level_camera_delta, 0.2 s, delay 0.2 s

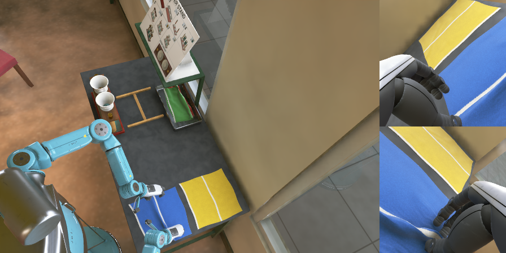R 81 1485 261, -1 100 0, 92 1 39, 16, tips 15 24 125, 21 60 125, 4 49 125. L -22 1446 427, 1 100 1, -92 1 -39, 40, tips 15 -20 125, 21 -74 125, 4 -75 126. Base. Camera 1500, 9 86 50, 99 -10 0

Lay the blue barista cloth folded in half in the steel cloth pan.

R501504499500500500484t503533489i499482494m502492496 L500500500500500500501t500500500i500500500m500500500 B500500500
